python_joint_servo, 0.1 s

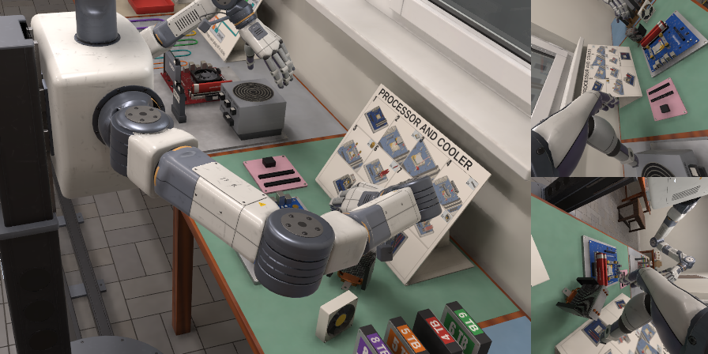R joints 86 71 -97 96 -43 66 49, 503 -278 174, 44 37 -82, -64 77 1, 96, tips 16 -12 123, 21 102 125, 4 106 125, -13 107 122, -28 103 103. L joints 35 48 -10 116 74 -89 -40, 519 270 243, 32 12 -94, -34 94 0, 96, tips 15 12 123, 21 -106 124, 4 -107 125, -12 -107 122, -27 -103 103. Torso joints 668. Camera -166 -1168 1008, 37 74 -56, 92 -39 8
right.servo_j([1.507, 1.235, -1.686, 1.674, -0.743, 1.156, 0.849])
right.gripper.move(0.096)
right.move_thumb(0.016, -0.012, 0.123)
right.move_index(0.021, 0.102, 0.125)
right.move_middle(0.004, 0.106, 0.125)
right.move_ring(-0.013, 0.107, 0.122)
right.move_little(-0.028, 0.103, 0.103)
left.servo_j([0.611, 0.840, -0.183, 2.018, 1.299, -1.562, -0.690])
left.gripper.move(0.096)
left.move_thumb(0.015, 0.012, 0.123)
left.move_index(0.021, -0.106, 0.124)
left.move_middle(0.004, -0.107, 0.125)
left.move_ring(-0.012, -0.107, 0.122)
left.move_little(-0.027, -0.103, 0.103)
torso.move(0.668)

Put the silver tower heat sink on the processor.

right.servo_j([1.460, 1.152, -1.691, 1.624, -0.748, 1.123, 0.824])
right.move_thumb(0.015, -0.012, 0.123)
right.move_index(0.021, 0.105, 0.124)
right.move_little(-0.028, 0.105, 0.102)
left.servo_j([0.610, 0.840, -0.181, 2.021, 1.300, -1.561, -0.688])
left.move_thumb(0.015, 0.013, 0.123)
left.move_ring(-0.013, -0.106, 0.122)
left.move_little(-0.028, -0.104, 0.102)
